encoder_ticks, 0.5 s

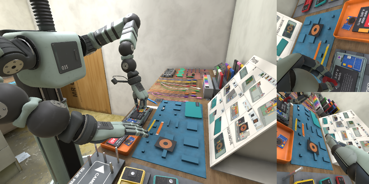R joints 139 56 4 119 -7 -2 -87, 461 -244 92, 15 14 -98, 69 69 21, 23, tips 52 85 61, 22 118 84, 3 124 91, -14 117 87. L joints 114 17 55 117 48 14 -26, 427 45 65, -18 16 -97, -84 49 23, 5, tips 12 -30 105, 20 -48 105, 5 -48 105, -9 -36 47. Torso joints 720. Base. Camera 614 -508 381, -29 88 -38, 95 29 -6
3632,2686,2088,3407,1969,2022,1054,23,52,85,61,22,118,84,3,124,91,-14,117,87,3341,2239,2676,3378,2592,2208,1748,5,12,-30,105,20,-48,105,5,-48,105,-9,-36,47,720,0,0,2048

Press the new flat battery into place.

3632,2686,2088,3407,1969,2022,1054,0,20,38,68,14,43,105,5,36,66,-9,33,59,3341,2239,2676,3378,2592,2208,1748,0,14,-39,102,19,-43,103,5,-43,103,-9,-36,47,720,0,0,2048
